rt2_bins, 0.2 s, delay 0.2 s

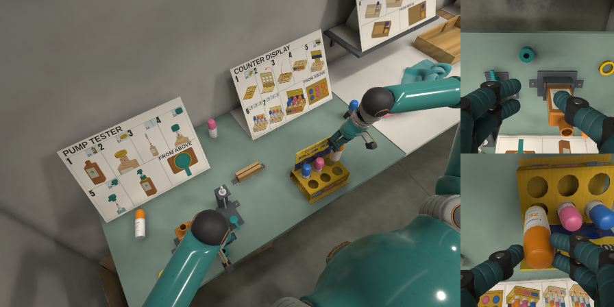R 426 -216 178, 22 -1 -98, 3 100 0, 24, tips 0 -21 145, 12 20 146, -12 21 146. L 350 294 188, 20 0 -98, 4 100 0, 32, tips 0 25 146, 12 -24 146, -12 -25 147. Base. Camera 99 324 945, 52 -23 -82, -50 -86 -7

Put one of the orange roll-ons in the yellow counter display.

0 128 128 127 128 128 128 236 128 128 128 128 128 128 128 128 128 128 128 128 128 128 128 189 128 128 128 128 128 128 128 128 128 128 128 128
